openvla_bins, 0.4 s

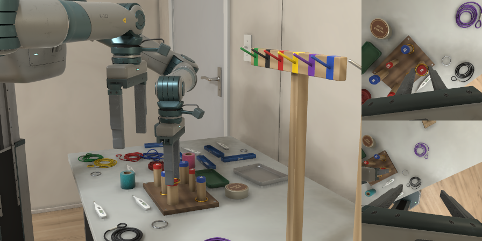R -115 34 1039, 2 98 22, -27 22 -94, 128. L -24 164 1304, 2 98 21, -26 21 -94, 45. Base. Camera 1317, -2 -98 -22

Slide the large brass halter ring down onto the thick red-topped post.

128 128 128 128 128 128 255 129 166 136 128 128 128 78 128 128 128
